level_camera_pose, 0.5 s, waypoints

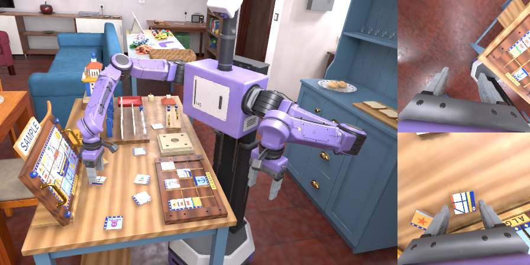R -357 692 895, 0 100 -1, -4 0 -100, 67. L 229 541 671, 0 100 0, -69 0 73, 67. Base. Camera 733, 3 48 88, 100 -6 0
R411673474500600499496500400067 L557635418500600500431500573067 B500500500

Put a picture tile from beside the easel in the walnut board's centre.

R411679473500600499496499400067 L557635418500600500432500573067
